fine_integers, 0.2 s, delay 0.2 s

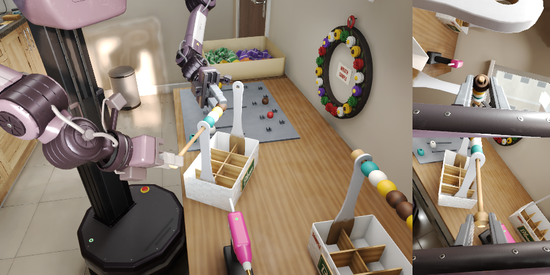R 552 -254 270, 24 74 -62, 88 10 46, 23. L 521 1 266, 79 -60 -13, 17 2 98, 26. Base. Camera 874 -604 656, -46 68 -57, 85 53 -5
55175,-25353,27031,-15297,-21147,-11912,2348,52130,91,26595,15043,8628,5923,2581,0,0,0

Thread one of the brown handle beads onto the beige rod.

55118,-25340,27129,-15292,-21130,-11912,1330,52099,101,26642,15031,8622,5932,3907,1,-2,2
